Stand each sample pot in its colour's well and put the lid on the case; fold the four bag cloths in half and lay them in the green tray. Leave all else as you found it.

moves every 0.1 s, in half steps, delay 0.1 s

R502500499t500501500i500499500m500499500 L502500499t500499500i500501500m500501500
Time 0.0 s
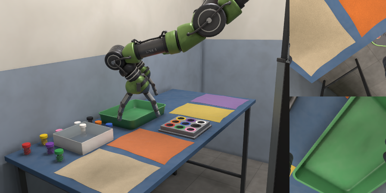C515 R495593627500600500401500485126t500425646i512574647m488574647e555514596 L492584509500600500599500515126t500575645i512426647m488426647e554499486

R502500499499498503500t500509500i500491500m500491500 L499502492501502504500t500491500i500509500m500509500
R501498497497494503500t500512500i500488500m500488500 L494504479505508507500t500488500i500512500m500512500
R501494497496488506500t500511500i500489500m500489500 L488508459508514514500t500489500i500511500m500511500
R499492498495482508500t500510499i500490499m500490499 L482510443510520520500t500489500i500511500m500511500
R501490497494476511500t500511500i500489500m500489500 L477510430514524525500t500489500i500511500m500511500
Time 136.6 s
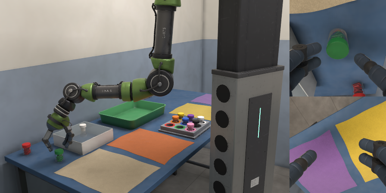C515 R635579669499600500415499447060t500461645i512538646m488538646e613553580 L408619520485598515425499433046t500532645i512469646m488469646e514553516

L500516497
L499516498
L500516500502500499500
L502514499
L502510499
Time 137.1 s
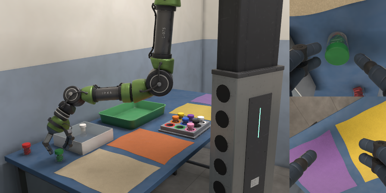C515 R635579669499600500415499447060t500461645i512538646m488538646e613553580 L408622520486598516425500434046t500532645i512469646m488469646e513553516

hold
hold
hold
Lt500495500i500504500m500505500
hold
Lt500495500i500504500m500505500
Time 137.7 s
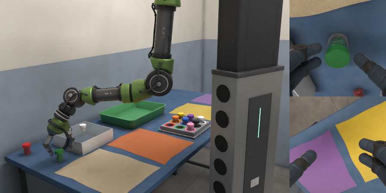C515 R635579669499600500415499447060t500461645i512538646m488538646e613553580 L408623520486598516425500434042t500530645i512471646m488471646e513553516

Lt500495500i500504500m500505500
Lt500495500i500504500m500505500
Lt500495500i500504500m500505500
Lt500501500i500504500m500501500
Lt500501500i500504500m500499500
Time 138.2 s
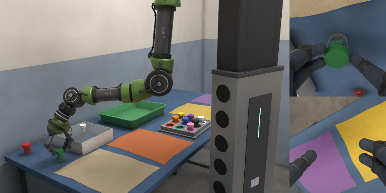C515 R635579669499600500415499447060t500461645i512538646m488538646e613553580 L408623520486598516425500434031t500524646i512477646m488476647e513553516

Li500504500
Li500499500m500501500
Lt500495499i500502500m500504499
Lt500493498i500503499m500506499
Lt500495499m500504499
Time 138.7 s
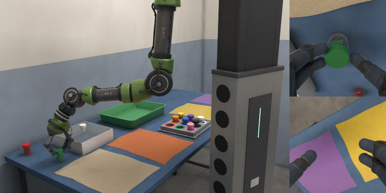C515 R635579669499600500415499447060t500461645i512538646m488538646e613553580 L408623520486598516425500434030t500525645i512478647m488477647e513553516

Lt500495499i500504499m500505499
Lt500494498i500505498
Lt500493498m500506498
Lt500492498i500506498m500507498
hold
hold
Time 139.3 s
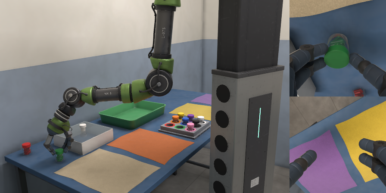C515 R635579669499600500415499447060t500461645i512538646m488538646e613553580 L408623520486598516425500434028t500524645i512479646m488477646e513553516

L500484500i500507498
L500462500m500507498
L500434500
L503414500t500491497m500508498
L511410507
